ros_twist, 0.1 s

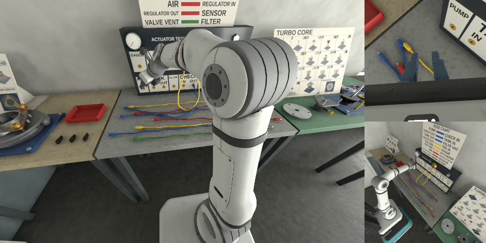R 613 254 978, 45 52 -72, 76 -65 0, 23. Base. Camera 5 139 1278, 72 -10 -69, -14 -99 0

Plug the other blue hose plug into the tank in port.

twist: {linear: {x: -0.027, y: 0.210, z: -0.111}, angular: {x: -0.02, y: 0.03, z: 0.68}}
gripper: {position: 0.023}
cmd_vel: {linear: {x: 0.000, y: 0.000}, angular: {z: 0.00}}
